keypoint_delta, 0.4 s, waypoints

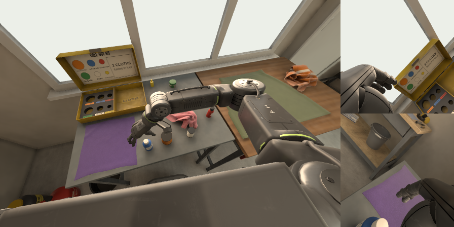R -117 478 184, 0 100 0, -90 0 -43, 81, tips 13 -11 103, 20 89 104, 6 90 105, -8 33 56, -18 33 50. L -407 29 265, 0 100 0, 15 0 -99, 81, tips 13 10 103, 18 -89 104, 3 -90 105, -11 -90 102, -24 -88 86. Base. Head -9 56. Camera 594, 0 83 55, 100 0 0

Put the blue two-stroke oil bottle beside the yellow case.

R503539498489499497510499505t500509501i500489501m500492500r500500501l500500500 L500500500500500500500500500
